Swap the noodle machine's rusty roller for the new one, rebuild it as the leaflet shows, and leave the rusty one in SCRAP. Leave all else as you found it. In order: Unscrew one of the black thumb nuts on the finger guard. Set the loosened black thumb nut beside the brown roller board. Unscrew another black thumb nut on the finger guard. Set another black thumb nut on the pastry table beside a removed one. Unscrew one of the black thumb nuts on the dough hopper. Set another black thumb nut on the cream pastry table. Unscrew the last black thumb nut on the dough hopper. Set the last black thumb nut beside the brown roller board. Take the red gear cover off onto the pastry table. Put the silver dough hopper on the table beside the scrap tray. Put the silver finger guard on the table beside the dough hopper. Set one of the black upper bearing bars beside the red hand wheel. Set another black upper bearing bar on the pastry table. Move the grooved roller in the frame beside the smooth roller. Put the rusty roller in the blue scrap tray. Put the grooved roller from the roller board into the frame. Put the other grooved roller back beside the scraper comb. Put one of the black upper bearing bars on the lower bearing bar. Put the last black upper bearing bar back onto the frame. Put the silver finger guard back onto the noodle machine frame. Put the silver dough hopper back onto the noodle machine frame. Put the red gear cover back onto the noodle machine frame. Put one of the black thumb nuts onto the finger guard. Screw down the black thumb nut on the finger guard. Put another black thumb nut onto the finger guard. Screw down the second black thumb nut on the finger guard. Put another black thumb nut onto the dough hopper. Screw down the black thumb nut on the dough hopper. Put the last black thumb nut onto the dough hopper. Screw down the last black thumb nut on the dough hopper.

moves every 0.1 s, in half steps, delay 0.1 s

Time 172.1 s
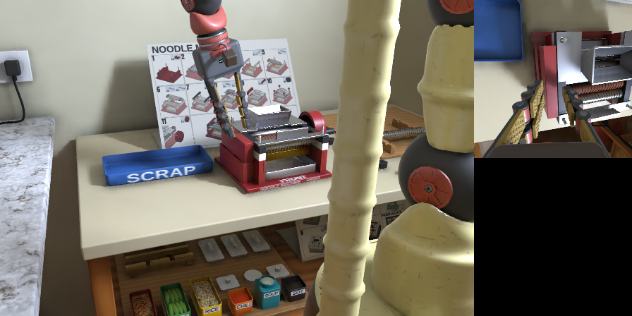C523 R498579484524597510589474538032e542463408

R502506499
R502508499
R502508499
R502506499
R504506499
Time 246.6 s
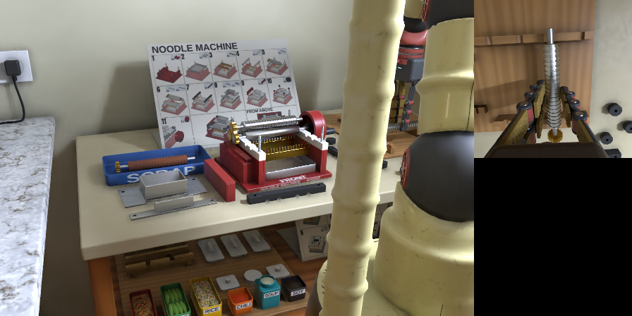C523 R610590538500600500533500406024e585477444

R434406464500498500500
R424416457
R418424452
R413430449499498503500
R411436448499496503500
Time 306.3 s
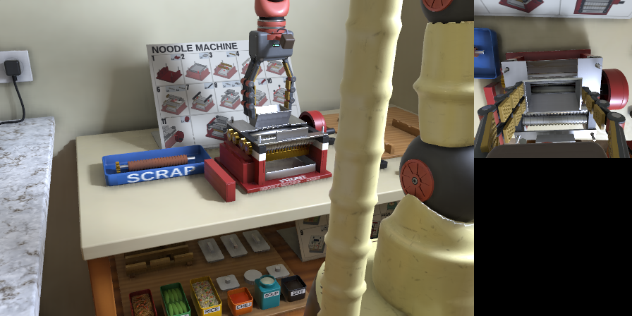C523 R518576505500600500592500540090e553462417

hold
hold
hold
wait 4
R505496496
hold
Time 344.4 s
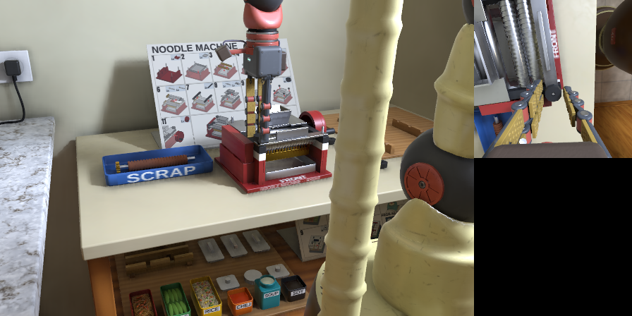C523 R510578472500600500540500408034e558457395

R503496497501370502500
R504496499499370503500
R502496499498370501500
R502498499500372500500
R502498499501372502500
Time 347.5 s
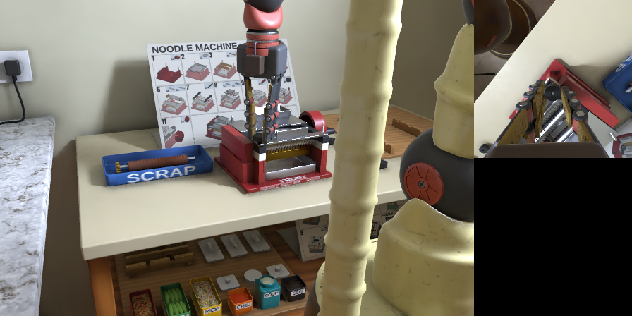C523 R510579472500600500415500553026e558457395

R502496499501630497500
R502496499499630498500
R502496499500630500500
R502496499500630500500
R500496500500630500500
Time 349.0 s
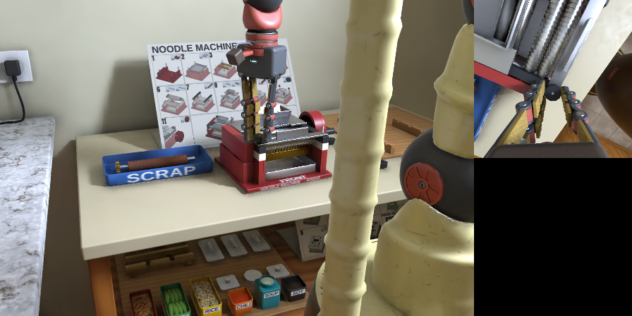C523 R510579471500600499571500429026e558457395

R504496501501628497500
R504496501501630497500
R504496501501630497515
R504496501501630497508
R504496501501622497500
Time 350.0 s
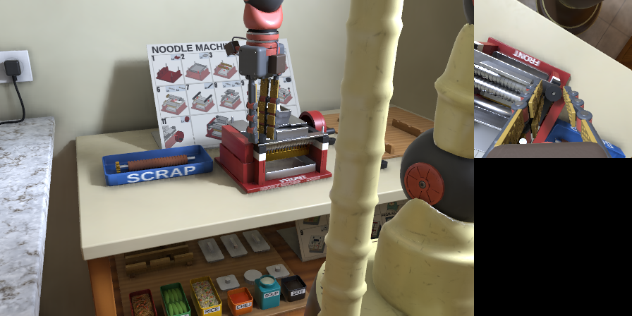C523 R510579472500600500444500417034e558457395

R501498497500370500500
R503496497499370503500
R504496499499370503500
R504496499499370503500
R502496499501370502500
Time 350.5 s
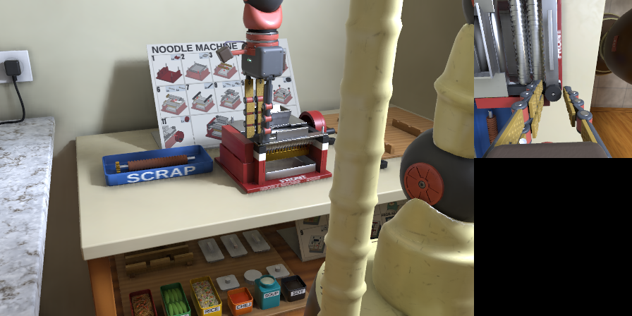C523 R510579472500600500550500414034e558457395

R502498499501372502500
R502498499500372500500
R504498499500370500500
R502496499499370503500
R504496499499370503500
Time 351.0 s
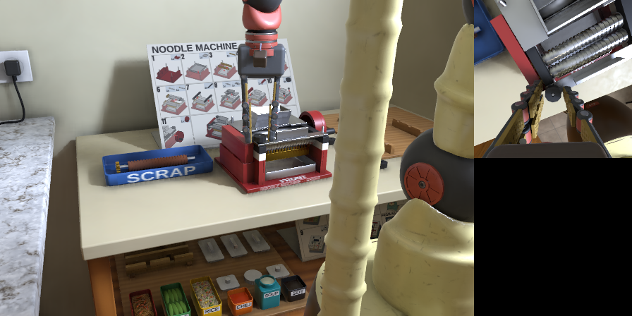C523 R510579472500600500600500508034e558457395

R504496499501370502500
R503498497501370502500
R501498497500370500500
R502498499500372500500
R502496499501372502500
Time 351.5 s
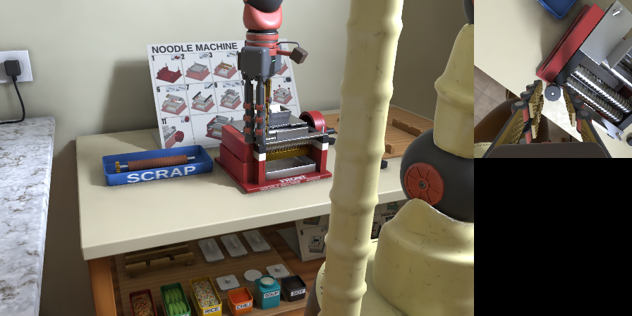C523 R510579472500600500536500593034e558457395

R502496499499370503500
R504496499501370502500
R502498499500370500500
R502496499501370502500
R501496497499370503500
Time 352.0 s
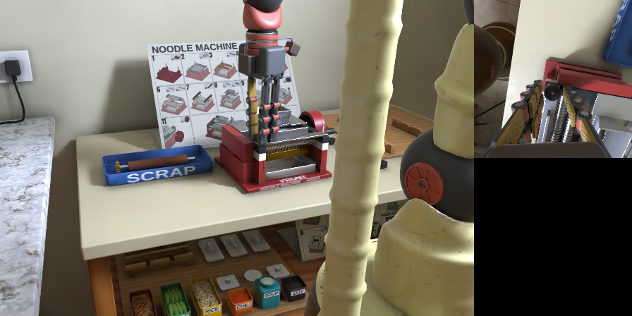C523 R510579472500600500424500565034e558457395

R504496499499372503487
R504498499500372500500
R502498499501378502500
R501498497501420502500
R503496497501466502500
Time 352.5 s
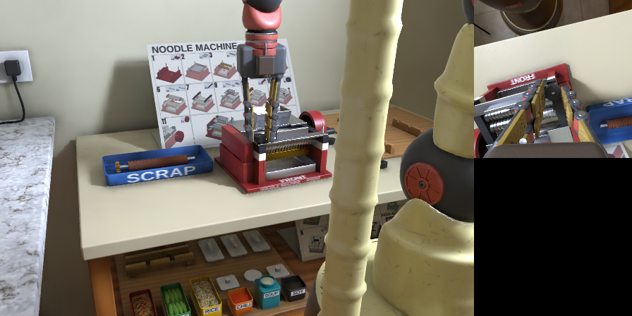C523 R510579472500600500404500471026e558457395

R504496499500494500500
hold
hold
hold
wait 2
R504496499500546500500
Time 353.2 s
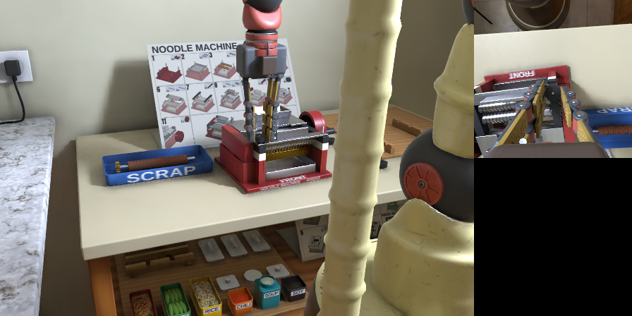C523 R510579472500600500405500469026e558457395

R504496499500592500500
R504496499500618500500
R503496497499618498500
R501496497499618498500
R501496497499620498500
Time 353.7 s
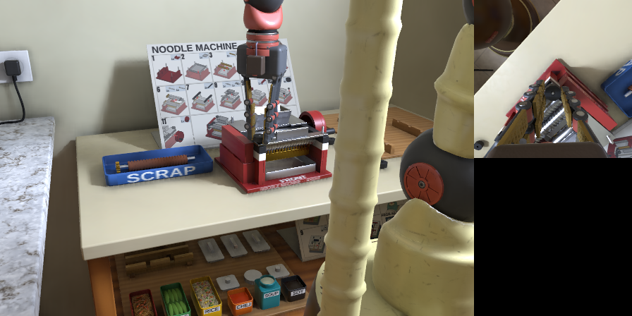C523 R510579472500600500412500547026e558457395

R501496497499620498500
R502496499499620498500
R502496499499618498500
R502496499499616498500
R500496500500600500500
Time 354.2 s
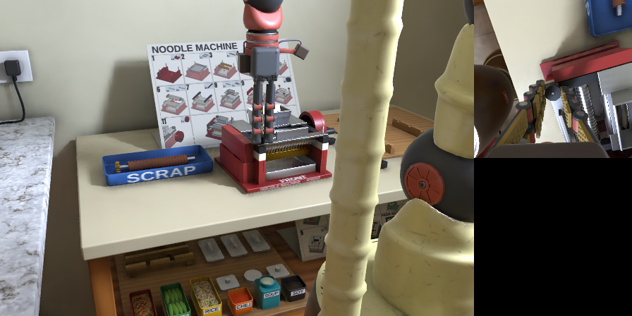C523 R511579472500600500505500600026e558457395

R500496500500582500500
R500496500500570500500
R500496500502568499500
R501496502502568499500
R501496502502568499500
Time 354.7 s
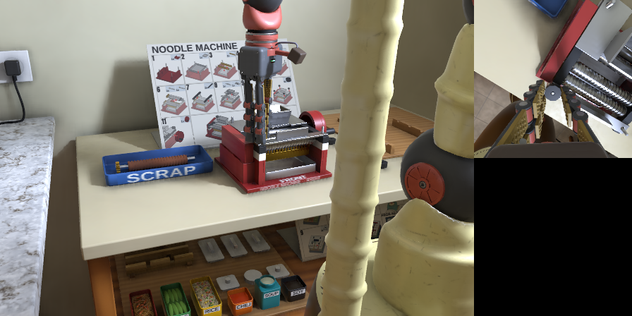C523 R510579471501600500559500580026e558457395

R501496502502568499500
R501496502503568501500
R503496501503568501500
R503496501502566499500
R503496501502552499500
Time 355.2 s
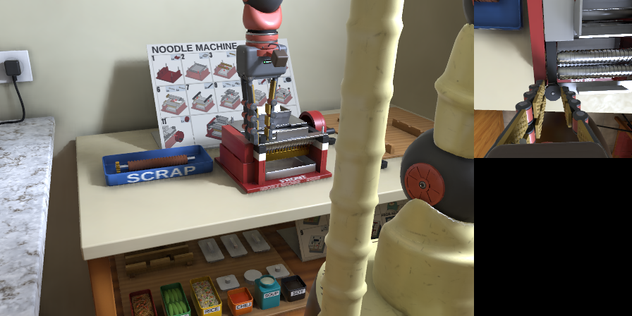C523 R510579471500600500594500535026e558457395

R503496501500536500500
R504496499500488500500
hold
hold
hold
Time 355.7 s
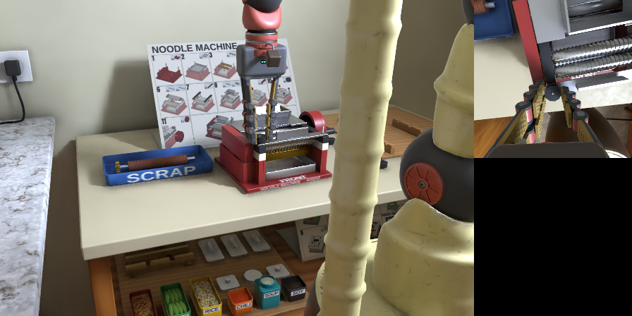C523 R510579471501600499597500526026e558457395

hold
R504496499500500500514
R504496499500500500509
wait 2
R501498497
hold
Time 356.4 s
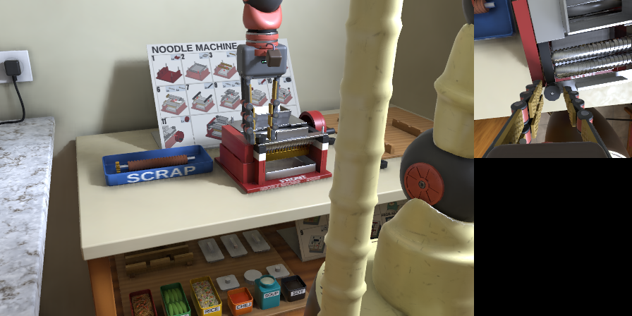C523 R511579471501600499597500526035e558457395

hold
hold
R502478499
R506460500501498502500
R528448508501494502500
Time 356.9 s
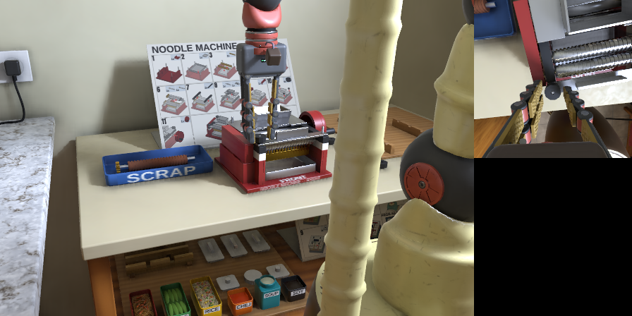C523 R510575471500600500596500526035e559456394

R555452516500490500500
R584464528500476500500
R602478538500460500500
R612492539500446500500
R615502540500440500500
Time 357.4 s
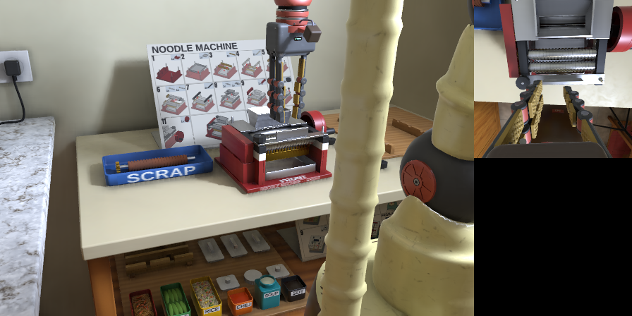C523 R528568477499600500589501546035e563455390

R615510540502436499500
R615514540502436499500
R612520539501436497500
R612526539501436497500
R610536537501436497500
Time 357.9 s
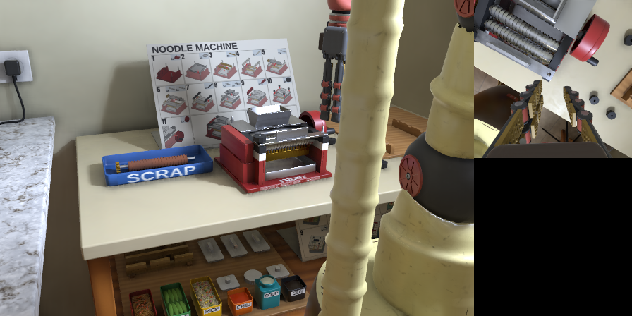C523 R558572488499600499548501588035e567456396

R607544536502436499500
R602552533502436499500
R596562533502440499500
R580576528501450497500
R563584520501462497500
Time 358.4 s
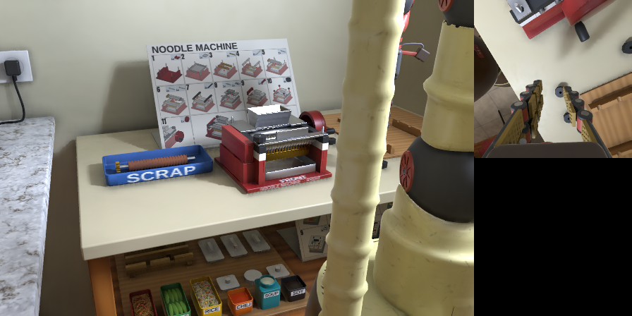C523 R583587497498600499499501600035e572460411

R539576511501478497500
R518556503501490497500
R504528501
R499510498
R499500496502500499500
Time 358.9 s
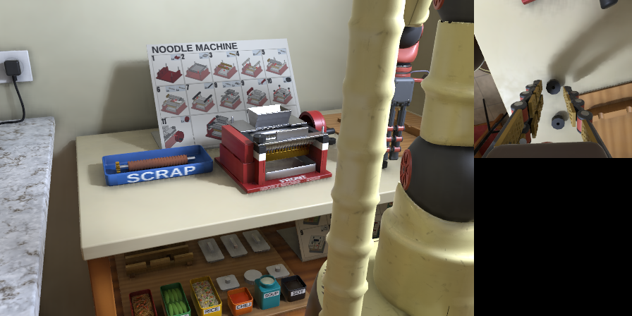C523 R588599498499600499488501599035e575464419

hold
hold
R498510501502500499500
R496522501
R497530499
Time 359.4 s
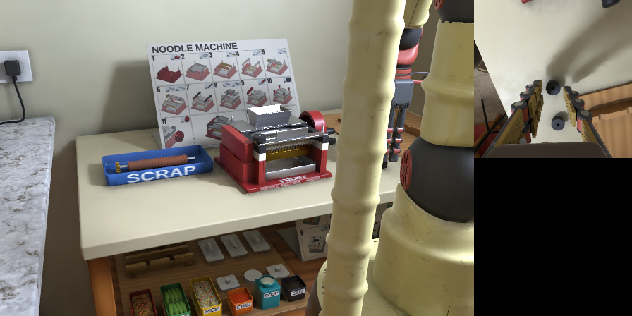C523 R588602498500600500488500599035e575465420

R499524498
R499514496
R499502496
hold
R499496498500500500486
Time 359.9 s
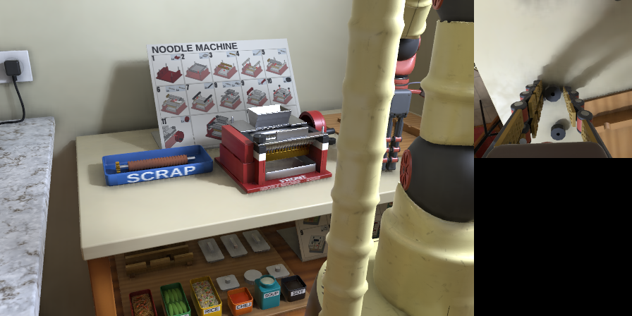C523 R588605498500600500488500599035e575466421

hold
hold
hold
hold
hold
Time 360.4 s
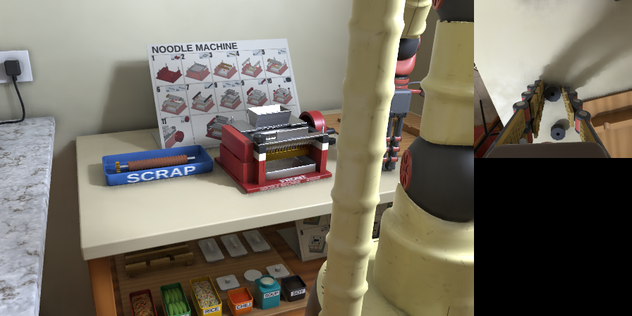C523 R588605499500600500488500599026e575466422

hold
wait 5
R499496496
R497496497
hold
hold
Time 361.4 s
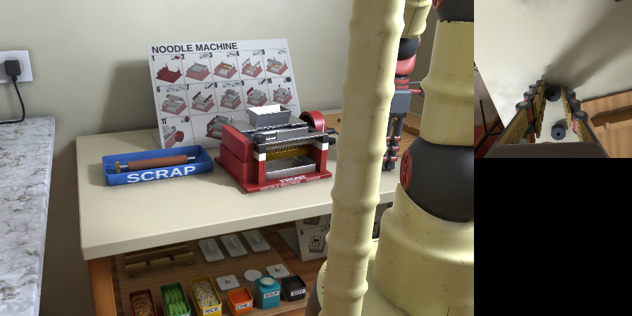C523 R588605498500600500488500599026e575466421

hold
R497478497502498499500
R490456495502494499500
R472434490500474500500
R451424484500450500500
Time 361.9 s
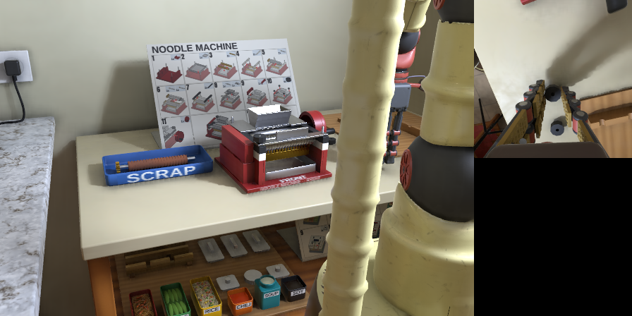C523 R586600498500600501485499599026e574465419

R433420481500426500500
R426422477498412501500
R421426476499404503500
R420428477499402503500
R417432475499404503500
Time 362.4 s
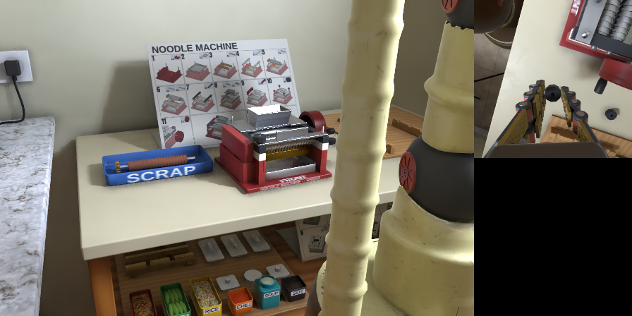C523 R569582493501600501426500567026e569459405

R415438474499406503500
R417452475499420503500
R424466477499440503500
R445490484499464503500
R467510489499484503500
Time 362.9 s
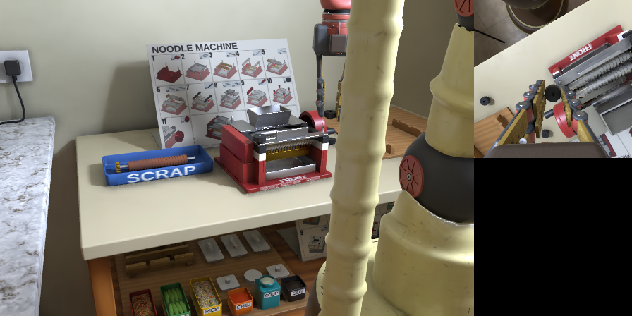C523 R549570488501600501400501507026e565456395

R488514495
hold
hold
hold
R501498497500498500500
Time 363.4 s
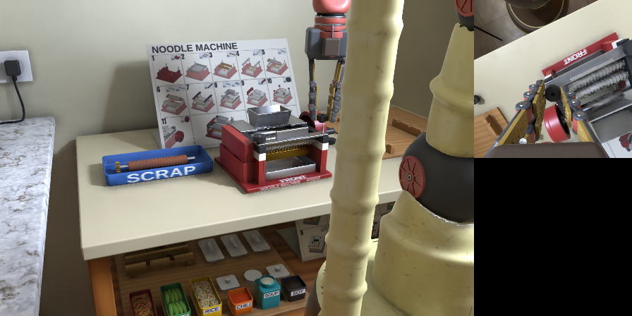C523 R546572487500600500400500503026e565456396

hold
hold
R502498499
R504502499
R506506500
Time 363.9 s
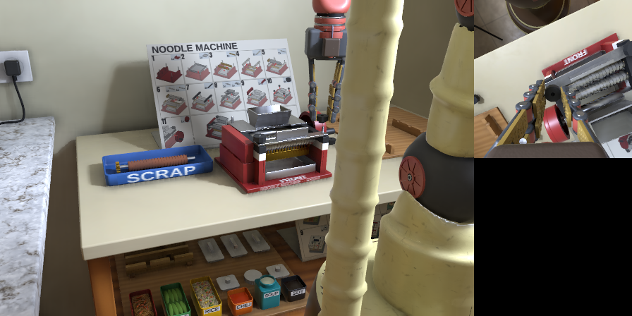C523 R546572487500600500400500502026e565456396

R506508500
R504506499
R502506499
R501506497
R502508499
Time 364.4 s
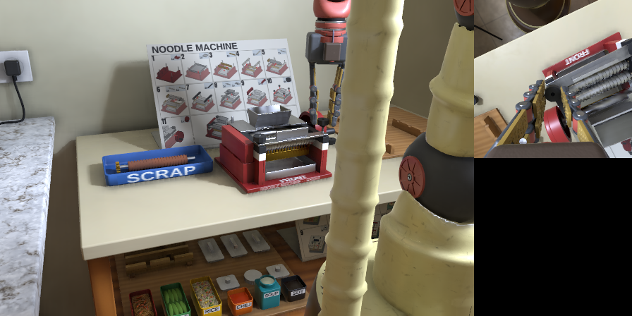C523 R547575488500600500400500502026e564456397

R501508497
R501512497
R502512499
R502508499
R501504497
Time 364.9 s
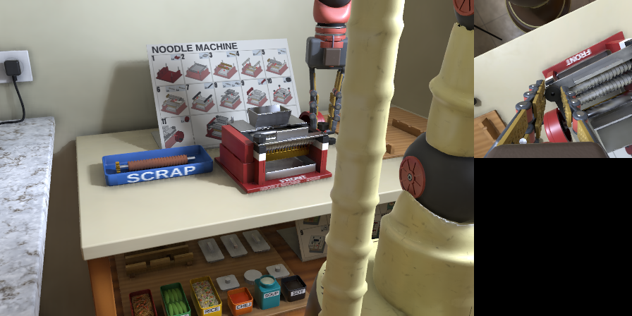C523 R547578487500600500400500502026e564457398

hold
hold
R500500500500550500500
R500500500502600499500
R500500500502628499500
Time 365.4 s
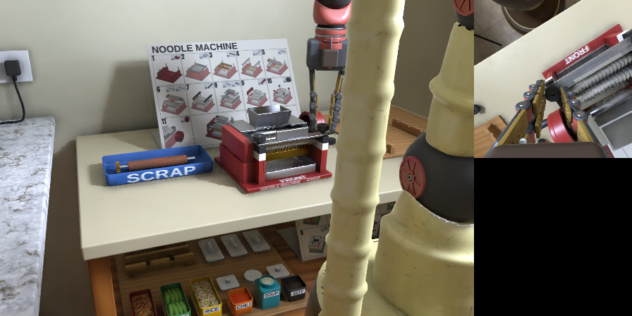C523 R547578487500600500403500523026e564457399

R500500500502630499500
R500500500499632498500
R500500500499632498500
R499500498499630498500
R499498498500630500500
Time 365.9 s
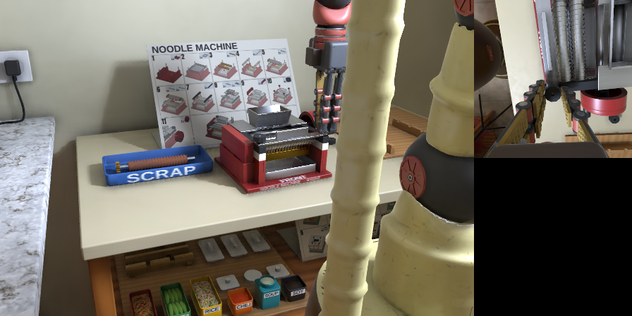C523 R547578487500600500478500597026e564457399

R499498498500632500500
R499498498500632500500
R499498498499630498500
R499498498499630498500
R499498498501632497500
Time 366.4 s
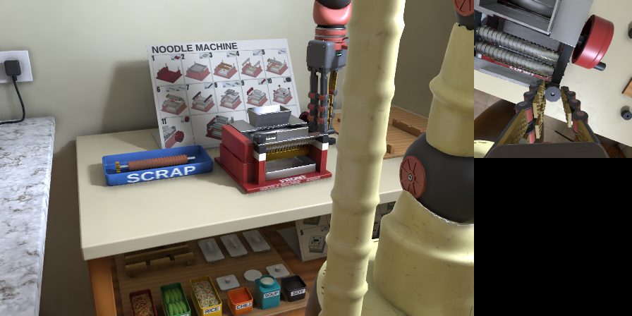C523 R547578488500600500578500563026e564457399

R499498498502632499500
R499498498502630499500
R499498498502630499500
R499498498501632497500
R499498498499632498500
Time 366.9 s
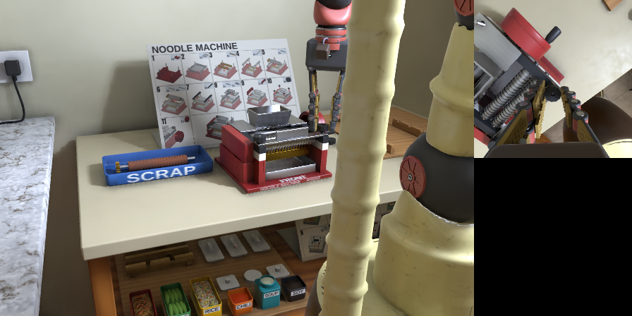C523 R547578487500600500590500457026e564457399

R499498498499630498500
R499498498500630500500
R497500499499630498500
R497500499499632498500
R497500499499632498500
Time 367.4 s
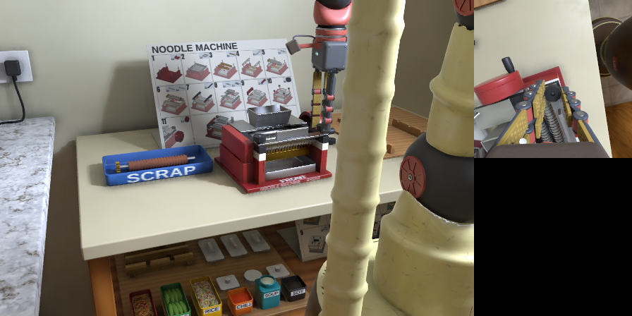C523 R547578487500600500501500400026e564457399

R499500498500632500515
R500500500502630499508
R500500500502622499500
R500498500500582500500
R499498498500528500500
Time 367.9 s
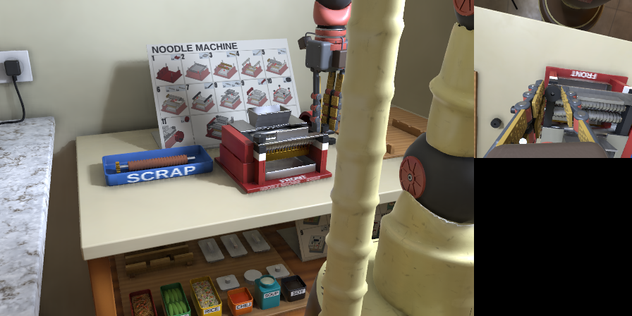C523 R547578488500600500410500456033e564457399

R501496497500456500500
R503496497500404500500
R502496499501376502500
R502498499501370502500
R501498497501370502500
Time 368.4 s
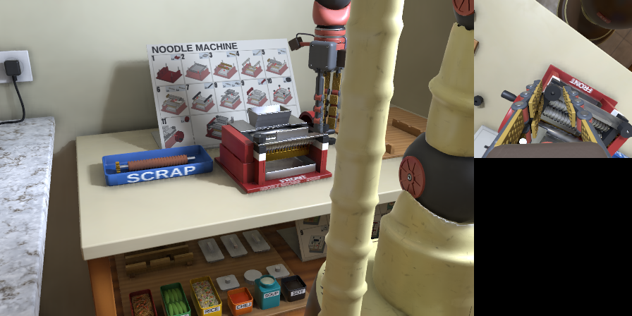C523 R547578488500600500463500407034e564457399

R501498497501370502500
R501496497499370503500
R502496499498370501500
R502496499500370500500
R502498499501370502500
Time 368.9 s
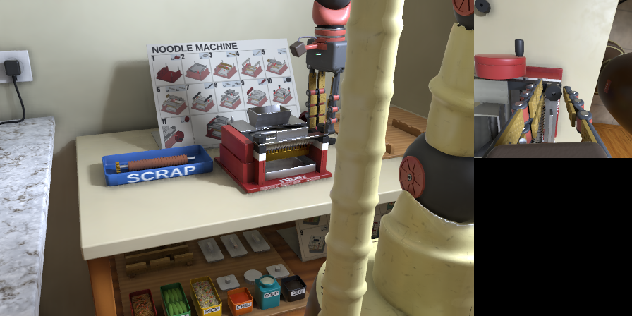C523 R547578488501600500568499427034e564457399

R503498497501370502500
R503498497501372502500
R501496497501372502500
R502496499501370502500
R502496499500370500500
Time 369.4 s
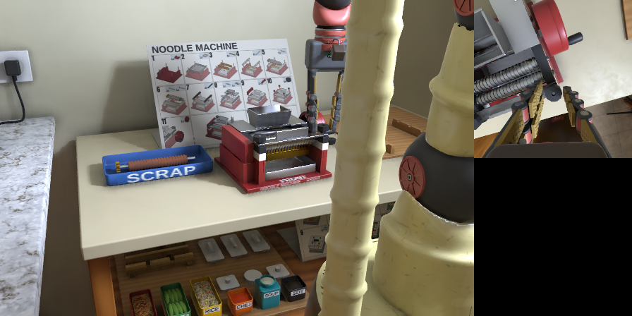C523 R547578487500600500598500518034e564457398

R502498499500370500500
R502498499500370500500
R502498499501370502500
R501496497501370502500
R501496497501372502500
